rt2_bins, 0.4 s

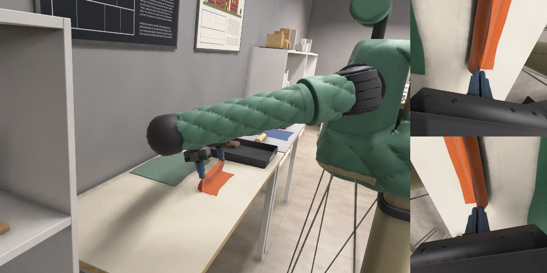R 652 -131 71, -33 -3 -94, 94 10 -33, 2. L 620 120 72, -32 -4 -95, -94 -10 32, 2. Base. Camera 5 1236 618, 47 -84 -28, -86 -50 8

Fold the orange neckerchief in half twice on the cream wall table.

0 156 131 104 126 147 128 247 156 131 104 126 147 128 247 128 128 128
